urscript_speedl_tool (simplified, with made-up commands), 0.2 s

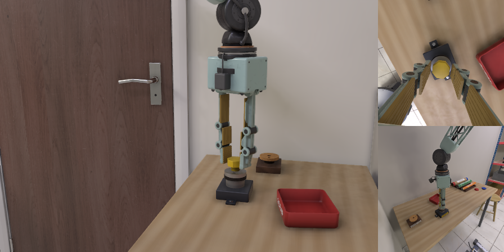R 110 289 905, 0 100 0, 69 0 -72, 49. Camera 391, 0 23 97, 100 1 0

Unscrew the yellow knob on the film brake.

speedl(in_tool([0.001, 0.001, 0.003, 0.00, 0.00, 0.00]), a=5)
rq_move(210)
